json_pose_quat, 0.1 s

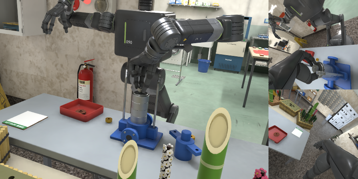R 292 -339 323, 0 0 -100, 100 0 0, 96, tips 15 -12 123, 21 106 124, 4 106 125, -13 107 122, -28 104 102. L 464 247 200, 12 -9 -99, 62 78 0, 26, tips 15 -26 124, 24 -67 125, 6 -67 125, -10 -42 56, -22 -42 51. Base. Camera 1184 612 455, -83 -45 -31, -50 86 7
{"right": {"position": [0.292, -0.339, 0.323], "rotation": [0.001, -0.707, -0.707, 0.000], "gripper": 0.096, "thumb": [0.015, -0.012, 0.123], "index": [0.021, 0.106, 0.124], "middle": [0.004, 0.106, 0.125], "ring": [-0.013, 0.107, 0.122], "little": [-0.028, 0.104, 0.102]}, "left": {"position": [0.464, 0.247, 0.200], "rotation": [0.072, 0.329, 0.941, -0.023], "gripper": 0.026, "thumb": [0.015, -0.026, 0.124], "index": [0.024, -0.067, 0.125], "middle": [0.006, -0.067, 0.125], "ring": [-0.010, -0.042, 0.056], "little": [-0.022, -0.042, 0.051]}, "base": [0.000, 0.000, 0.000]}

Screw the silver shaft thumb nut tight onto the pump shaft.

{"right": {"position": [0.291, -0.339, 0.323]}, "left": {"position": [0.463, 0.248, 0.202], "rotation": [0.076, 0.070, 0.995, -0.004], "index": [0.024, -0.066, 0.124], "ring": [-0.010, -0.041, 0.058], "little": [-0.022, -0.041, 0.052]}}
